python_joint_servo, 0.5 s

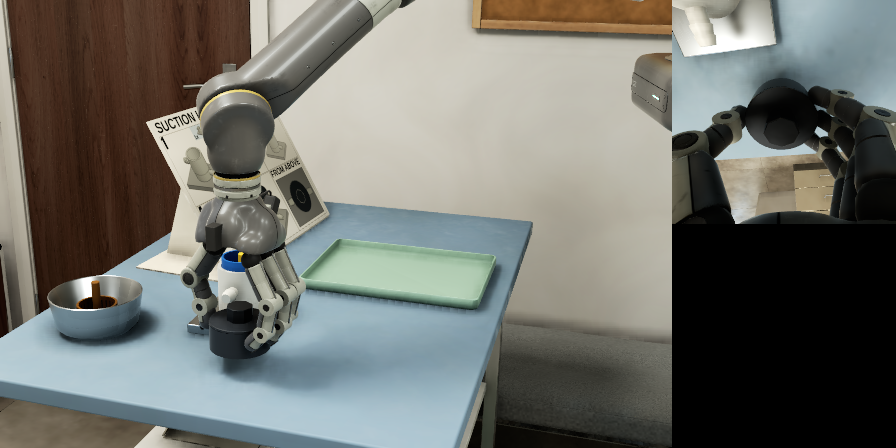R joints -9 77 29 56 -53 64 -138, 715 275 918, 0 0 -100, -93 36 0, 75, tips 0 -53 175, 30 35 177, 0 45 178, -30 35 177. Torso joints 958. Base. Camera 495 1315 1394, 9 -95 -31, -100 -9 1
arm.servo_j([-0.160, 1.345, 0.510, 0.976, -0.929, 1.118, -2.402])
arm.gripper.move(0.075)
arm.move_thumb(0.000, -0.053, 0.175)
arm.move_index(0.030, 0.035, 0.177)
arm.move_middle(0.000, 0.045, 0.178)
arm.move_ring(-0.030, 0.035, 0.177)
torso.move(0.958)
base.move(0.000, 0.000, 0.000)

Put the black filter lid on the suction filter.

arm.servo_j([-0.015, 1.151, 0.547, 1.128, -0.918, 1.187, -2.640])
arm.gripper.move(0.060)
arm.move_thumb(0.000, -0.027, 0.172)
arm.move_index(0.030, 0.024, 0.175)
arm.move_middle(0.000, 0.024, 0.174)
arm.move_ring(-0.030, 0.022, 0.174)
